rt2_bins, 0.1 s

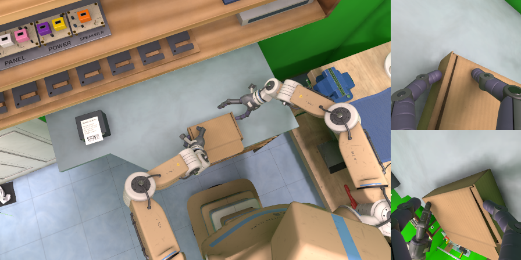R 527 -86 981, 5 65 -76, -50 -64 -58, 92, tips 0 -60 146, 0 49 148. L 499 97 946, 66 -13 -74, 32 -84 44, 42, tips 0 31 146, 0 -28 146. Base. Camera 239 185 2087, 23 -9 -97, -32 -95 1

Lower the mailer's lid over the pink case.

0 124 128 138 128 128 128 72 128 128 128 128 129 128 128 128 128 128 128 128 200 128 127 128 128 128 128 128 128 128
